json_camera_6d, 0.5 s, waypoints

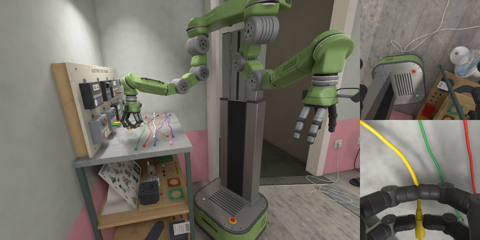R -266 47 903, -2 98 20, 95 8 -30, 0, tips 18 -6 129, 18 3 130, -18 9 129, -18 -11 129. L 437 40 523, 7 96 29, -86 20 -47, 126, tips 18 74 147, 18 -74 147, -18 -74 147, -18 74 147. Base. Camera 1199, -7 -96 -28
{"right": {"position": [-0.266, 0.047, 0.903], "rotation": [0.311, -0.183, 0.933, 0.950, 0.079, -0.301], "gripper": 0.000, "thumb": [0.018, -0.006, 0.129], "index": [0.018, 0.003, 0.130], "middle": [-0.018, 0.009, 0.129], "ring": [-0.018, -0.011, 0.129]}, "left": {"position": [0.437, 0.040, 0.523], "rotation": [0.507, 0.214, -0.835, -0.859, 0.201, -0.470], "gripper": 0.126, "thumb": [0.018, 0.074, 0.147], "index": [0.018, -0.074, 0.147], "middle": [-0.018, -0.074, 0.147], "ring": [-0.018, 0.074, 0.147]}, "base": [0.000, 0.000, 0.000]}

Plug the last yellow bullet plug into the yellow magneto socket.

{"right": {"position": [-0.283, 0.059, 0.897], "rotation": [0.749, -0.059, 0.660, 0.655, 0.215, -0.725], "gripper": 0.000, "thumb": [0.018, 0.011, 0.116], "index": [0.018, -0.024, 0.107], "middle": [-0.018, -0.016, 0.109], "ring": [-0.018, 0.014, 0.110]}, "left": {"position": [0.437, 0.040, 0.523], "rotation": [0.507, 0.213, -0.835, -0.859, 0.201, -0.470], "gripper": 0.126, "thumb": [0.018, 0.074, 0.147], "index": [0.018, -0.074, 0.147], "middle": [-0.018, -0.074, 0.147], "ring": [-0.018, 0.074, 0.147]}, "base": [0.000, 0.000, 0.001]}
